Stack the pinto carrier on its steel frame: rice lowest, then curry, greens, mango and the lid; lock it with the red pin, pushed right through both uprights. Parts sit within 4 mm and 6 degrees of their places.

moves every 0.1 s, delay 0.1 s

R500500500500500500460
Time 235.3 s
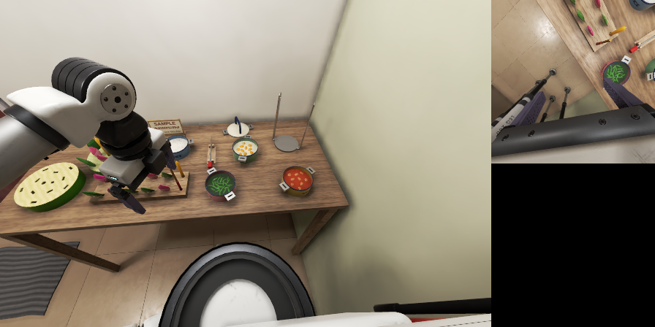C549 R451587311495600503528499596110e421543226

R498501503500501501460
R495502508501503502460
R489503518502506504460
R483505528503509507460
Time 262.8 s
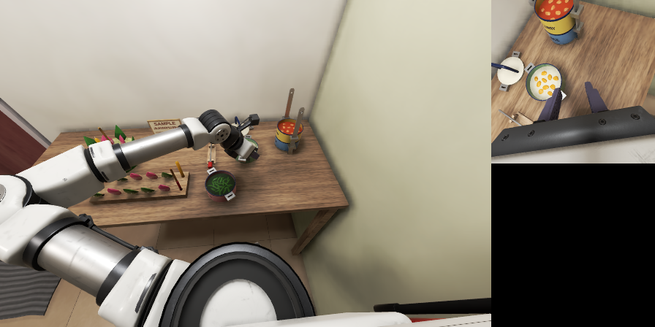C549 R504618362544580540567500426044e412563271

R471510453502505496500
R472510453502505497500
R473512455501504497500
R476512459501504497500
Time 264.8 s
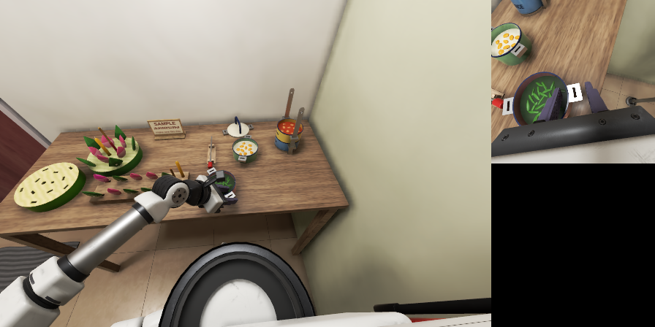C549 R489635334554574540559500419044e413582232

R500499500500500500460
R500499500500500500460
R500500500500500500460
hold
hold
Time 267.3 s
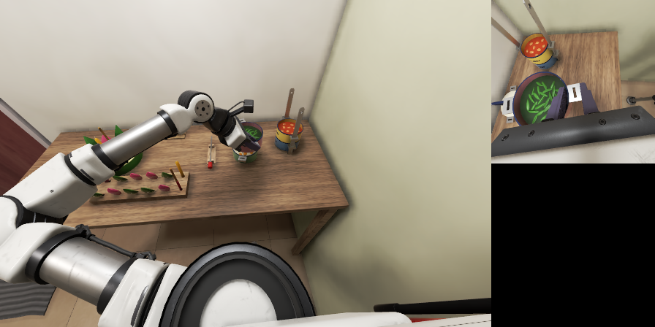C549 R512598364563574522533500406026e415566283

R529474538501509500500
R529474538501509500500
R529474538501509500500
R526476533501508499500
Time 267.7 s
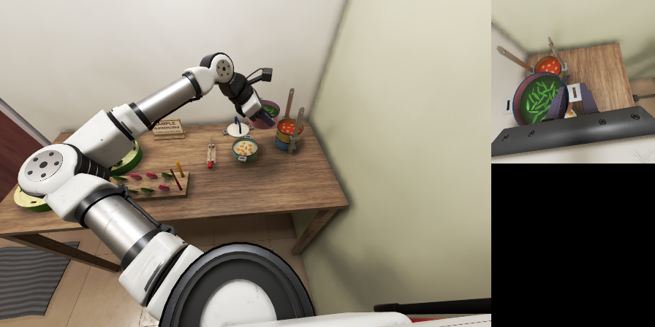C549 R524587381565574513520500402026e427562306

R522480528501507499500
R516487520501505500500
R510492512
R504496505
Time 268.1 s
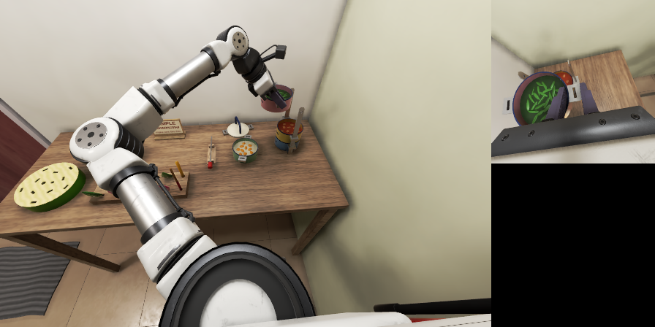C549 R532581390566574508512500401026e437560317

hold
R500499500
hold
R501499500
R507500501
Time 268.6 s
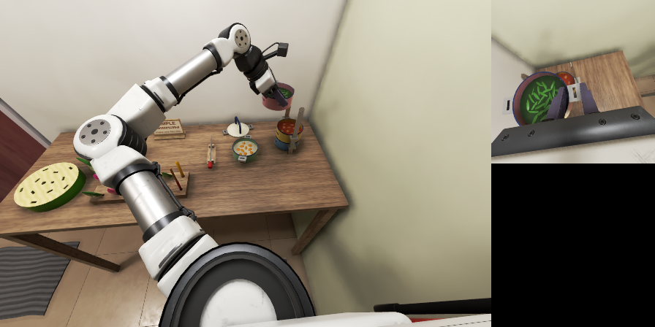C549 R532580390567574509512500401026e437560317

R515501502
R528503502
R537504503
R535504503500500500500
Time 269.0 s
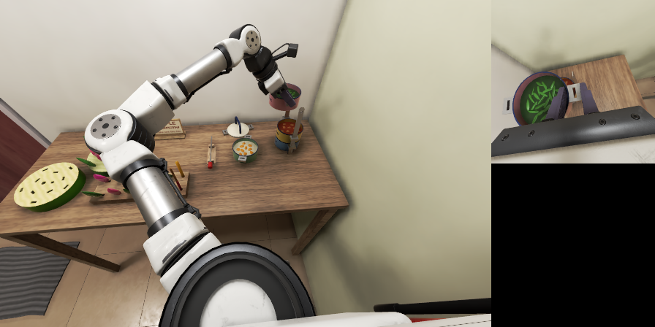C549 R543582391566574508512500401026e443559322

R526504503
R514505502
R505508501
R500509500
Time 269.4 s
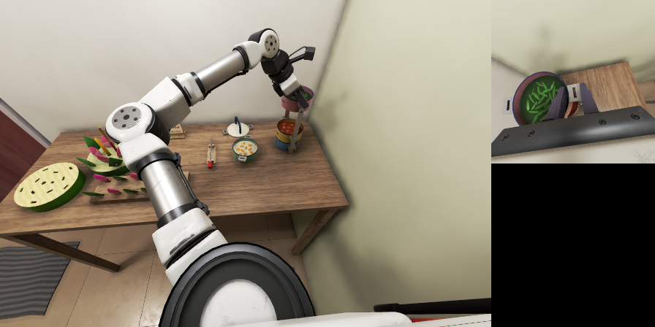C549 R550584392566574508512500401026e447559325

R499508500
R500507500
R500506500
R500504499
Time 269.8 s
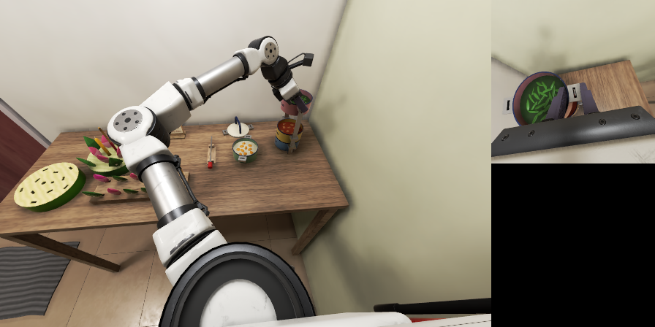C549 R550588392567574508512500401026e447561325

hold
hold
hold
R500505500
R500512500
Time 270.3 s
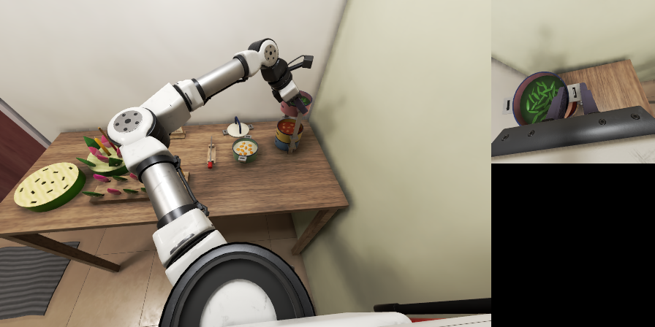C549 R550589392567574508512500401026e446561325

R499524500
R499532500
R500534500
R500531500
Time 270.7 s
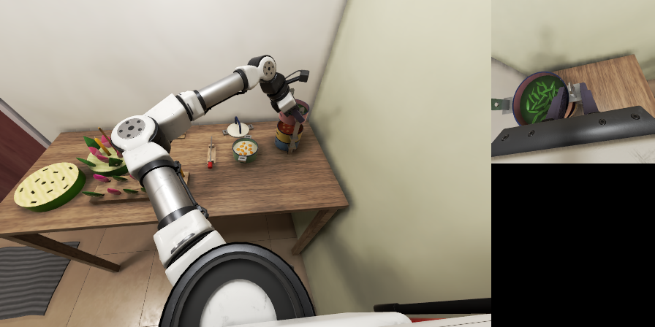C549 R550601392567574508512500401026e445568325

R500523500
R499515500
R499509500
R500506500
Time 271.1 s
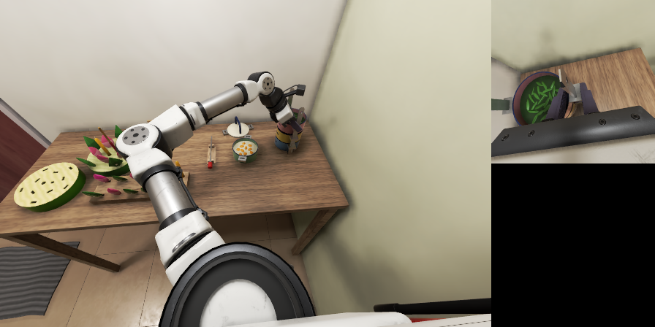C549 R550609392567574508512500401026e445572325

hold
hold
R500500500
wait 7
R500500500500500500516
hold
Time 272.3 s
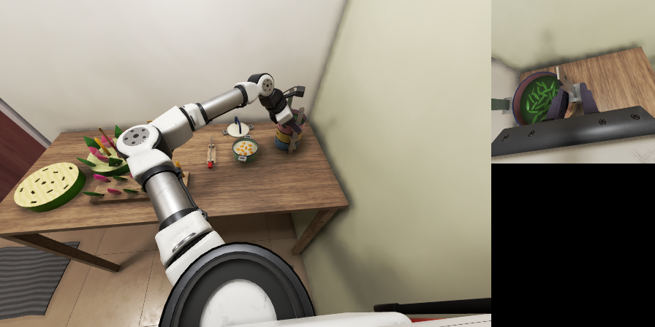C549 R550609392567574508512500401026e445572325

hold
hold
R499499500
R496495500
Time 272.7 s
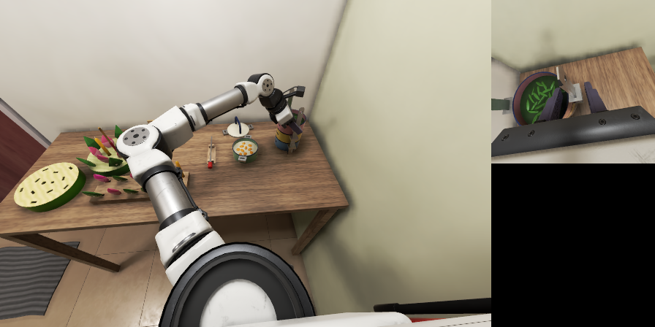C549 R550609392567574508512500401042e445572325

R493489500
R487482498500501500500
R480480495500502501500
R470489491500503502500
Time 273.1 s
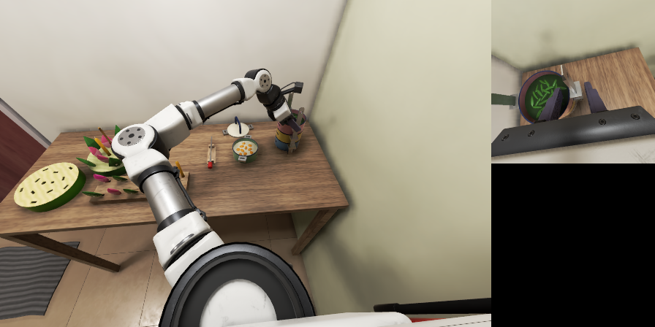C549 R546604392567574508512500401042e442569323

R461501487499505503500
R455513486499506503500
R453520487500507504500
R454525487500508504500
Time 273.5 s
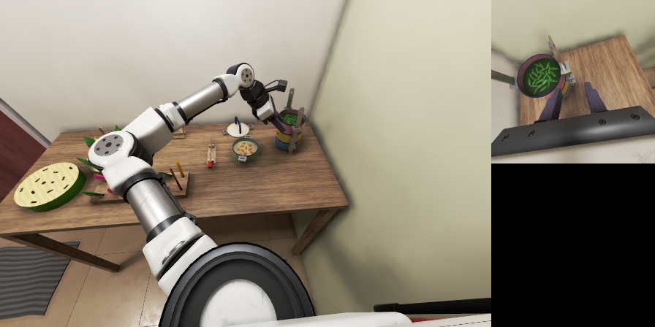C549 R529605386564577503505500400042e433572314

R454527487499508504500
R454528488499508505500
R455527489500508505500
R457525490500508504500
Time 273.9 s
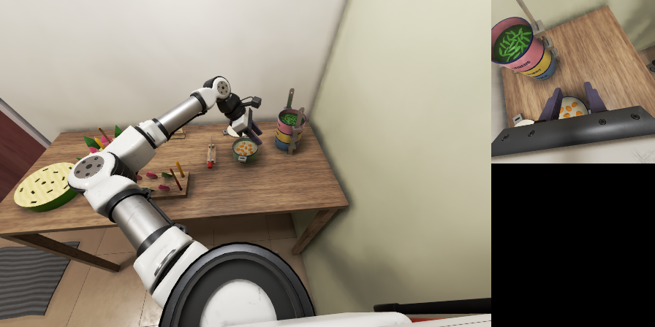C549 R509617381559581496493500400042e426578305

R461524491500507504500
R471517493500505503500
R483510495500503502500
R492505498
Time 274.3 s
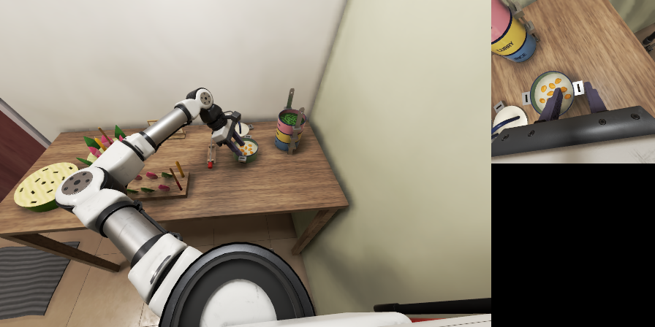C549 R495625377555583491484500401042e423580300

hold
hold
R501500500
R505504499500499500500
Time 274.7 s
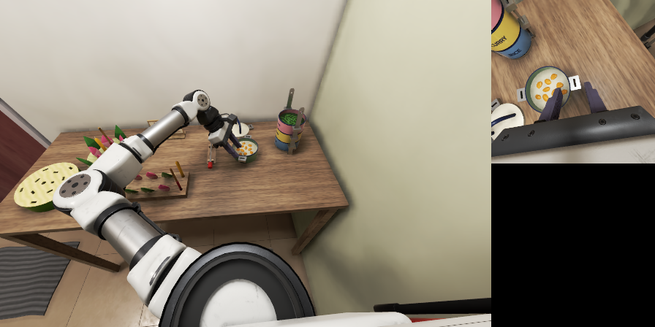C549 R494626377554584491483500401042e423581300

R509509498
R510515498
R509519498
R507516498
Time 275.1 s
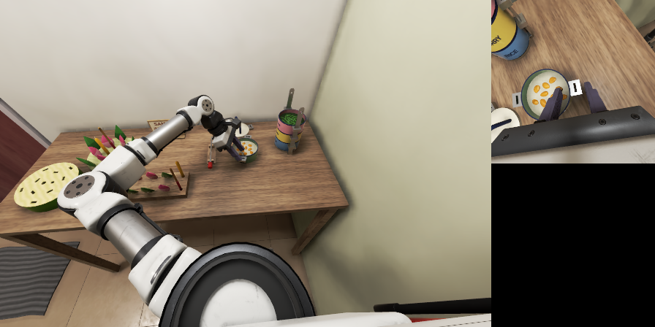C549 R497632376554584491484500401042e423584301

R505511499
hold
hold
R500500500
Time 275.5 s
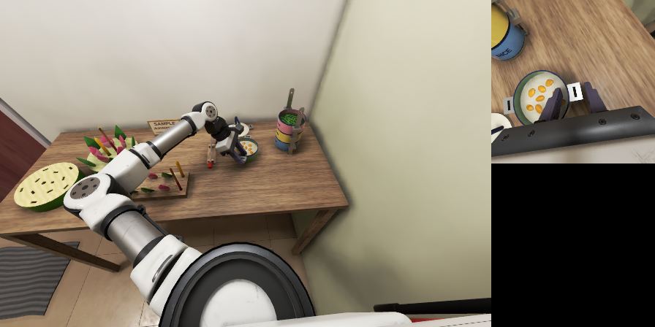C549 R499635376554584491484500401042e424585301

R500500500501499501460
R500500500501499501460
R499500500500500500460
hold
hold
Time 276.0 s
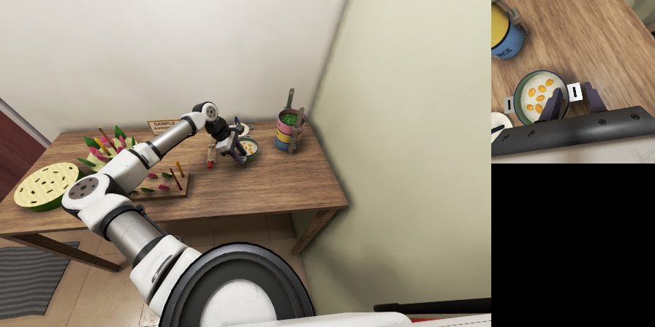C549 R499635376554584492485500401040e423585301

R500500500500500500468
hold
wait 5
R500495500
R501488500
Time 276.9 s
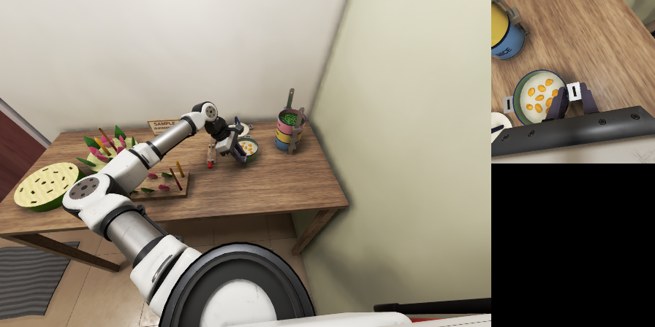C549 R499635376554584491485500401026e423585301

R504475501500499500500
R507465502501498500500
R511456505501496500500
R516451508501493499500
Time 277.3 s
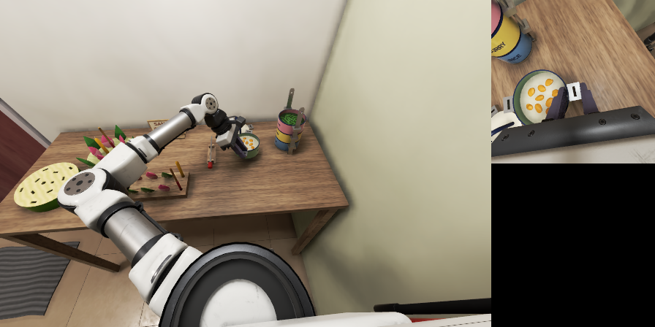C549 R501623376553584493487500401026e424577302

R519449510501492499500e506469508
R520449511500493499500
R521450512500493500500
R524453512501492500500
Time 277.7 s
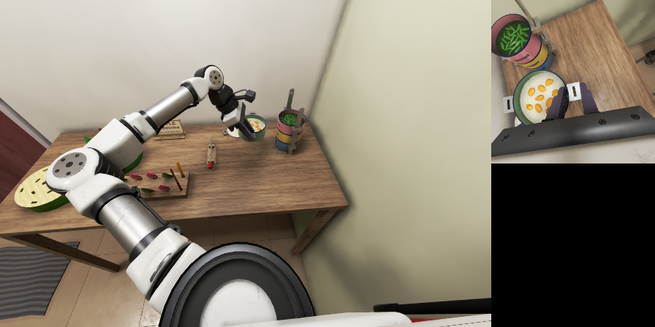C549 R508602381554584498497500400026e428565307

R531458513501493500500
R536465515501494499500
R537474515501494499500
R533482513501495499500
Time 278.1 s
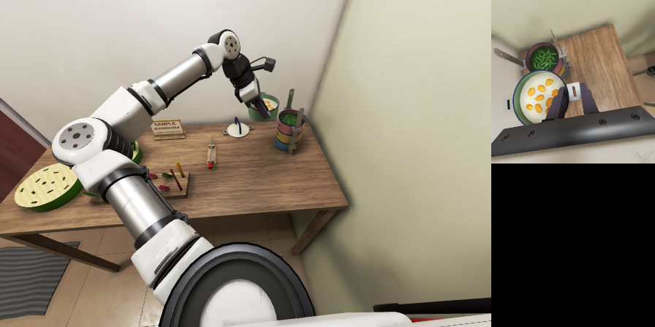C549 R522586387554584504507500400026e437555315

R524488509501497500500
R515493505501498500500
R506496503
hold
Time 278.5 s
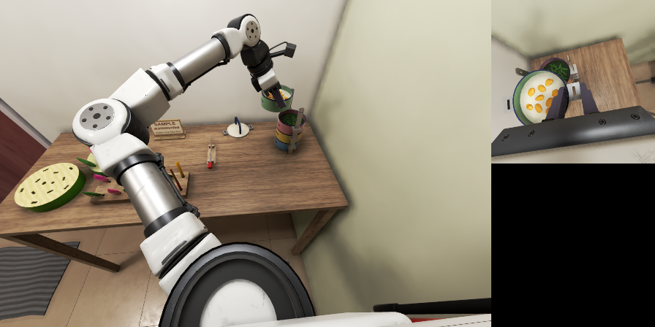C549 R531582390554584507512500401026e442552319

hold
hold
R507501500
R516501501
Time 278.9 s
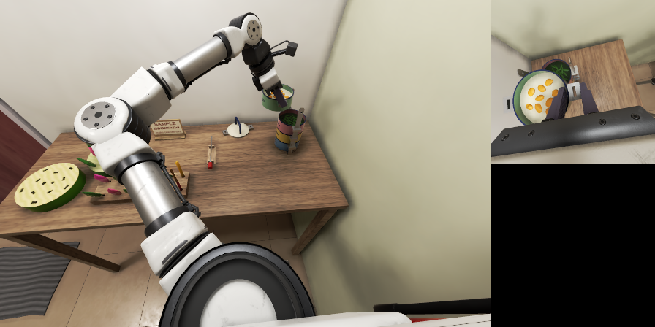C549 R532581390554584507512500401026e442552319

R529502503
R537502504500500500500
R534503503
R525504502500500500500
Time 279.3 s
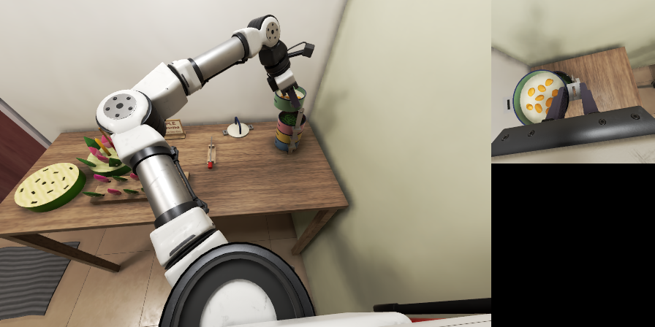C549 R546583392554584506512499401026e450551325

R513505501
R505507501
R501509500
R500509500
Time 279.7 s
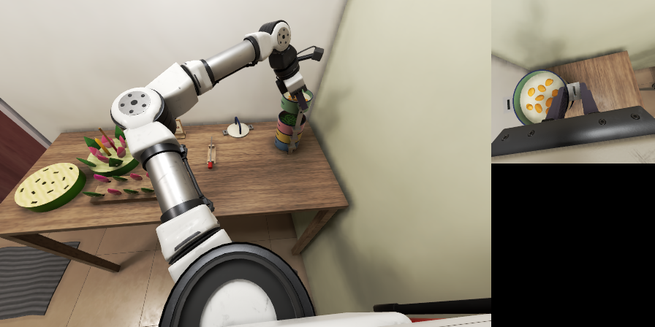C549 R549586392554584506512499401026e452553327

R500507500
R500506500
hold
hold
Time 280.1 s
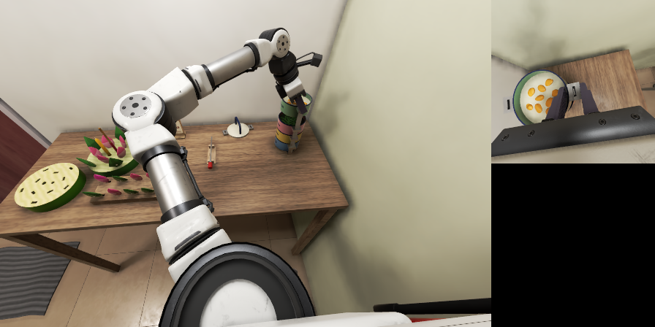C549 R549589392554584506512499401026e452554327

hold
R500504500
R500509500
R499514500
R499516500
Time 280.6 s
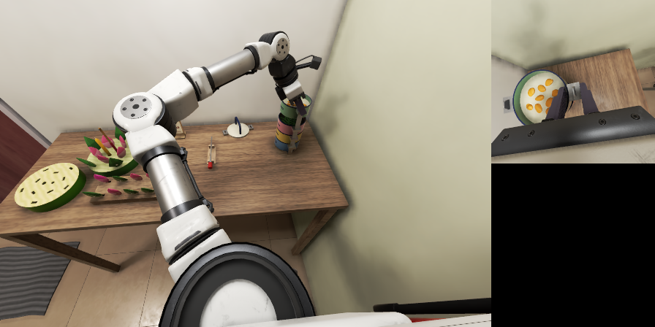C549 R549592392554584506512499401026e451556327

R500515500
R500512500
R500507500
R499504500
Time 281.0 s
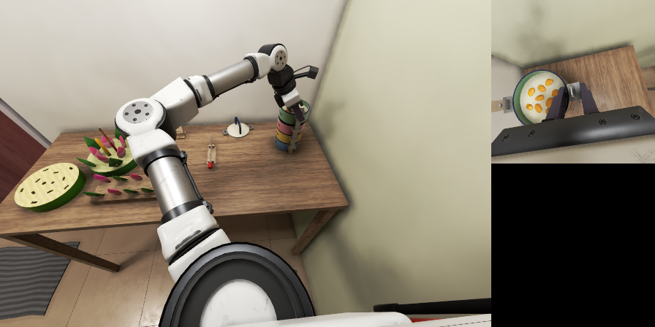C549 R549598392554584506512499401026e451558328

hold
hold
R500500500
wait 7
R500500500500500500516
hold
hold
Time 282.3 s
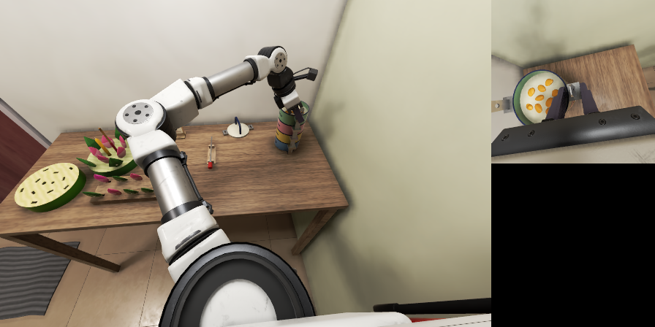C549 R549598392554584506512499401026e451558328

hold
hold
hold
hold
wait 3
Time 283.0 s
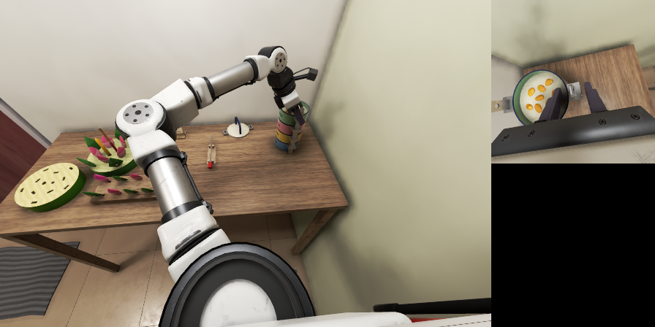C549 R549598392554584506512499401042e451558328

R499499500
R497494500
R494487500
R489477500500499500500
R484473500500497500500
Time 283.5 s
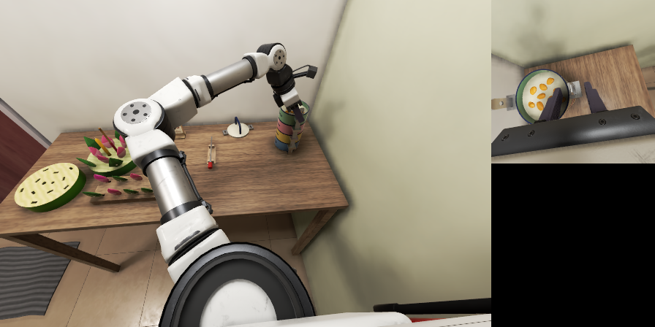C549 R548594392554584506512499401042e450556326

R479480503500492500500
R476492506500487500500
R474500509500484499500
R473504509500483499490
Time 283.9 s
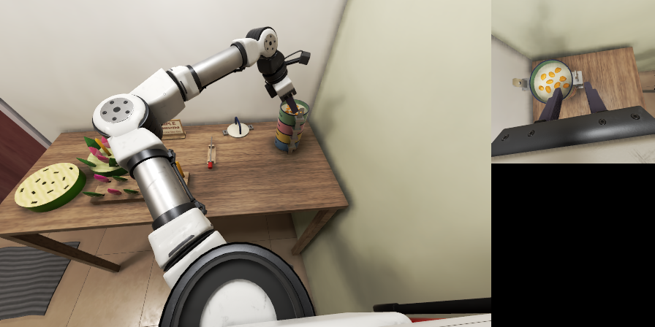C549 R538587394553584514526499403042e443552320

R473506510501482499500
R474507510501482499500
R475508511501482499500
R476510512501481499500
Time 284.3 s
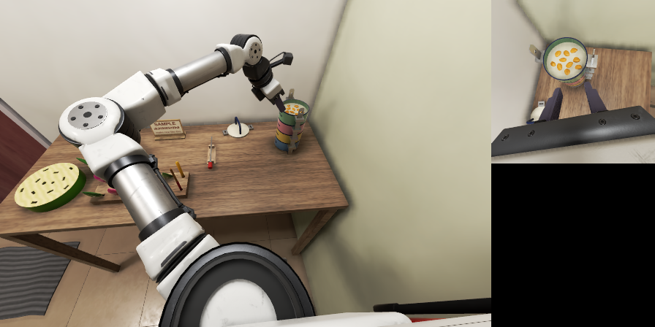C549 R527590398549583528550499414042e437549313

R478511512501482499500
R480512513501482499500
R482513514501482499500
R483514515501482499500e500496498
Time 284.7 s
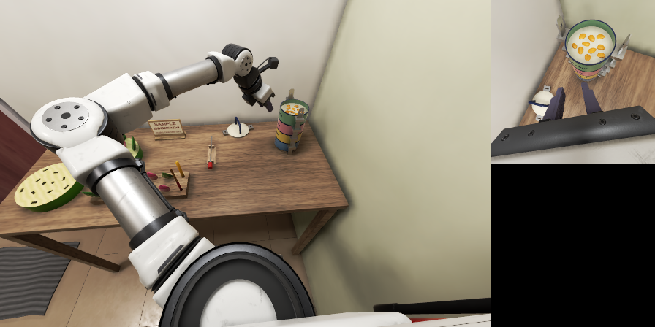C549 R518595403541582541572499430032e435546309

R484515515501482500500e500502501
R485515515502481500500e501502502
R486515515502481500500e502504504
R486514515501482500500e502508506
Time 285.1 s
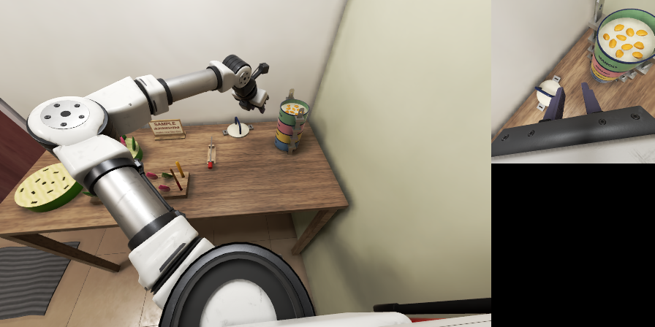C549 R511601409528580552588500452032e435547310

R485515515501482500500e504506507
R485515515502481500500e506501507
R485515515502482500500e508499508
R486515515502482500500
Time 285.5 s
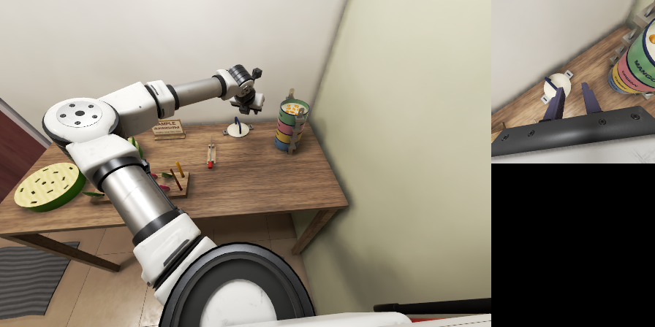C549 R505608416514579559597500478032e438548314

R485515514502481500500
R485515514502481500500
R485515514501482500500
R485515513501482500500
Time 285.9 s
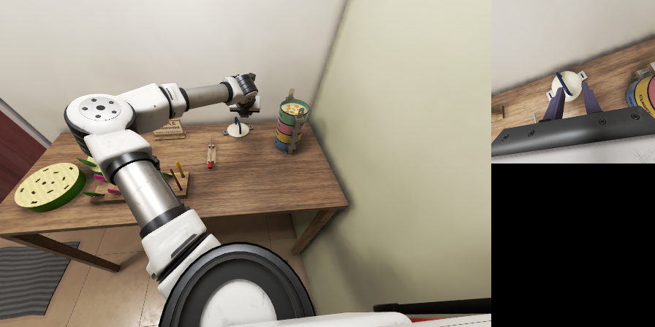C549 R498614422497578562600500505032e442550319

R486514512502483501500
R488512511502485501500
R491509508501489500500
R494506505500493500500
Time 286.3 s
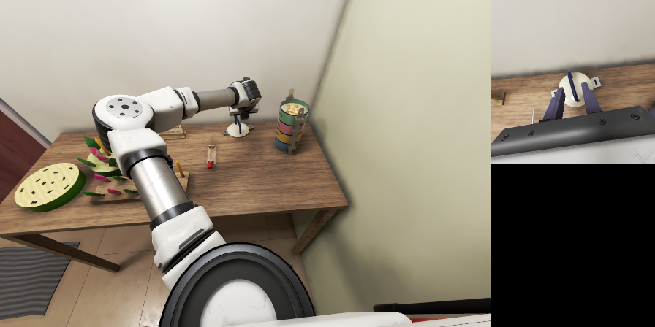C549 R493620427482577561596500528032e447554324

R497502502500496500500
R500500501
hold
R500500500
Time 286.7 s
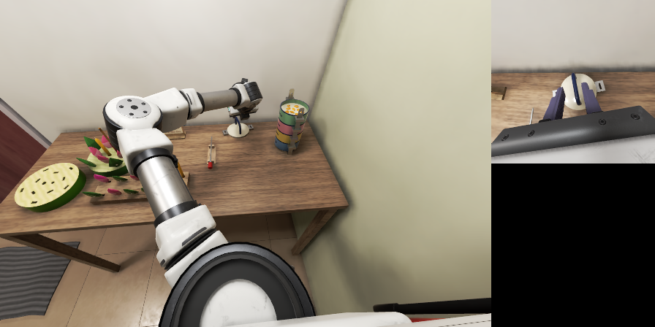C549 R492621428479577560594500533032e447554324

R500501500
R500505502
R499510504
R498518507
R497523510501500500500
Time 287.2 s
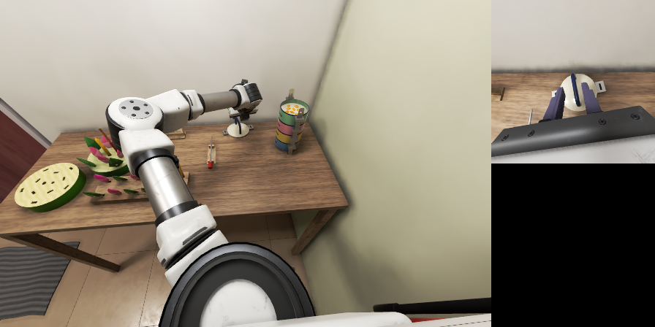C549 R491624429479577560595500533032e448557326

R497522509
R499517507
R499511505
R499508503
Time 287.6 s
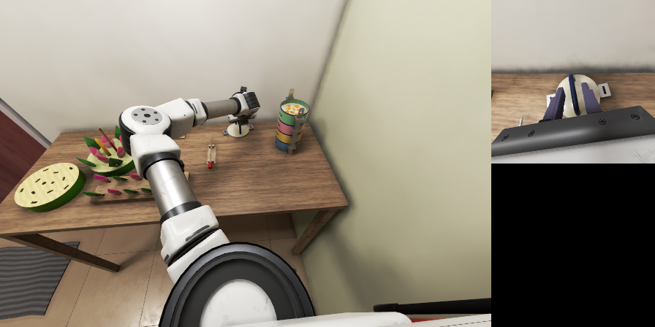C549 R491633433479577561594500533032e450562328

hold
hold
R500500500500500500468
hold
hold
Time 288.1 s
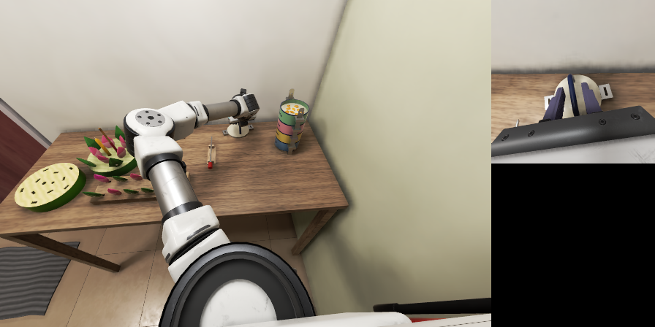C549 R490634433479577561594500533032e450563328

hold
hold
hold
hold
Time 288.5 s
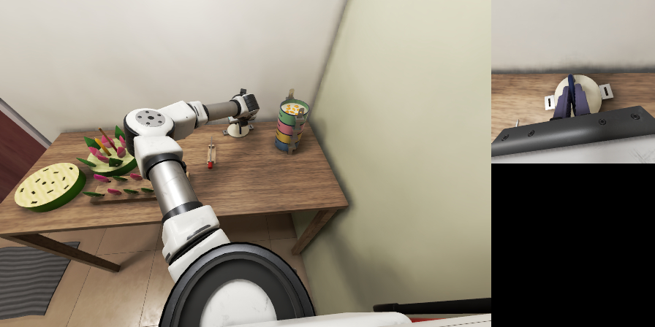C549 R490634433479577561594500533009e450563328

hold
R500494500
R500487499500501500500e500488498
R502475497500504500500e496482494
R504467495500507500500
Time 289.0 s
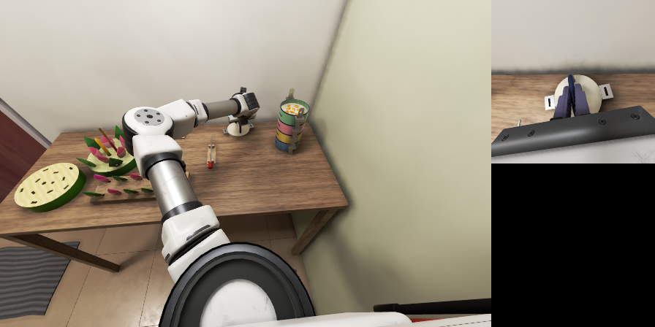C549 R490631433480577561595500532009e449559327

R506466493499512500500
R509470491499517500500
R510473490500519500500
R510474490500519500500
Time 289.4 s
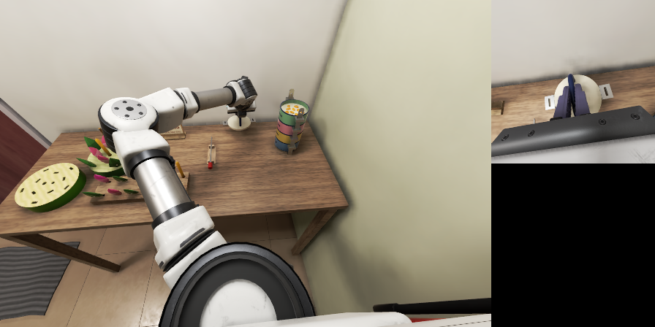C549 R493617430492577563599500512009e443552320

R510475491500520500500
R510475491500520499500
R510476491500519499500
R510477491500519500500
